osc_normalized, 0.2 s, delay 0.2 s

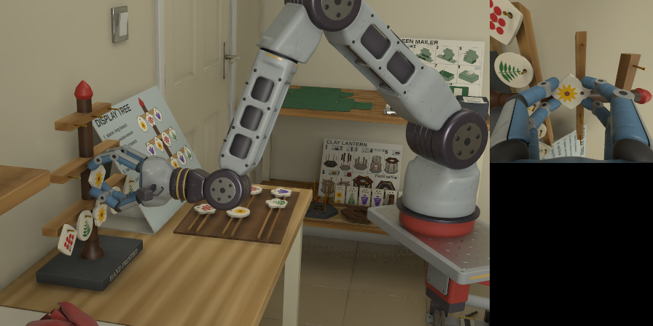R 998 -94 210, 83 -55 0, 0 -1 100, 33, tips 19 -25 146, 18 23 146, -18 23 146, -18 -25 146. Base. Camera 1152 1109 614, -33 -89 -30, -94 34 2

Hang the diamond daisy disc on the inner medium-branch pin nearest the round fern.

[0.006, -0.006, -0.002, 0.000, 0.000, 0.000, 0.72, 0.000, 0.000, 0.000, 0.000, 0.000, 0.000, 0.000, 0.010, 0.011, 0.000, 0.010, -0.002, 0.000, 0.000, 0.000]
